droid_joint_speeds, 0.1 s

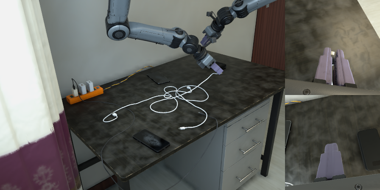R joints 14 65 -58 118 -9 -38 -111, 428 -247 936, 61 21 -77, 33 -94 0, 0. L joints 35 9 -97 88 -25 -21 -146, 200 -208 858, -11 -70 -71, -99 16 0, 10. Torso joints 572. Base. Camera -894 501 1380, 86 -24 -45, -30 -95 -7

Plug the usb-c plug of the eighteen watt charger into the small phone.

[-0.02, -0.02, -0.02, 0.01, 0.04, -0.03, -0.02, 1.00, -0.01, 0.04, -0.01, 0.05, 0.01, -0.02, 0.00, 1.00, 0.000, -0.033, 0.023, 0.10]
